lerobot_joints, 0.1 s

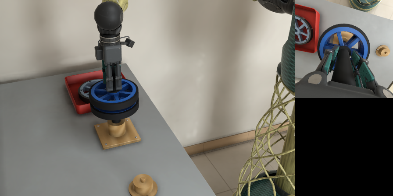R joints 133 72 38 113 -83 -75 -118, 627 -476 229, 1 0 -100, 46 89 0, 40. Torso joints 685. Camera 1294 385 868, -58 -60 -55, -72 70 0
{"j1.pos": 133.1, "j2.pos": 72.1, "j3.pos": 37.6, "j4.pos": 113.3, "j5.pos": -83.3, "j6.pos": -75.2, "j7.pos": -118.1, "grip.pos": 36, "t1.pos": 684.7}

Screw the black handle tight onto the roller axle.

{"j1.pos": 130.0, "j2.pos": 71.1, "j3.pos": 37.7, "j4.pos": 111.7, "j5.pos": -83.8, "j6.pos": -73.2, "j7.pos": -103.0, "grip.pos": 18, "t1.pos": 683.9}
